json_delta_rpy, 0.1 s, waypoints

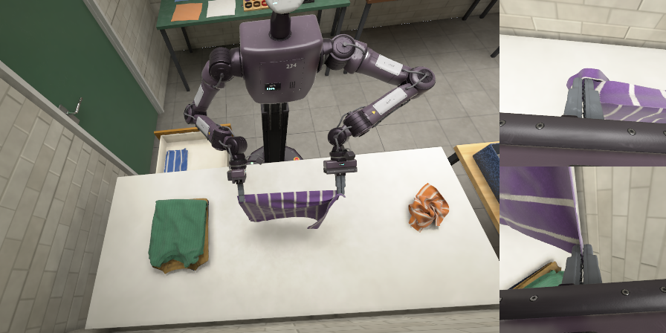R 536 -191 1138, 82 1 -58, 58 0 82, 2. L 538 190 1142, 82 0 -57, 1 -100 1, 2. Base. Camera 845 -99 2014, -45 -6 -89, 5 100 -9

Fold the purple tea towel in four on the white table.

{"right": {"position": {"x": -23.7, "y": 0.4, "z": -4.1}, "rotation": {"roll": -0.2, "pitch": -0.6, "yaw": -0.3}, "grip": 0.00}, "left": {"position": {"x": -31.4, "y": -0.4, "z": -14.2}, "rotation": {"roll": 0.5, "pitch": 0.1, "yaw": -0.3}, "grip": 0.01}, "base": {"forward": -0.6, "left": -0.5, "turn_left": 0.0}}
